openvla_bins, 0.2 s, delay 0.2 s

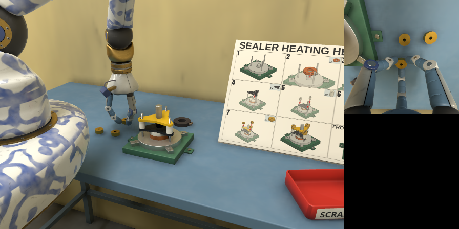R -143 14 909, 1 92 39, -61 -30 73, 20, tips 0 -18 146, 15 9 146, -16 9 146. Base. Camera 404, 0 -92 -39

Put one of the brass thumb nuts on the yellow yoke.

128 126 127 128 128 128 9 128 128 128 128 128 128 128 128 128 128 128 128
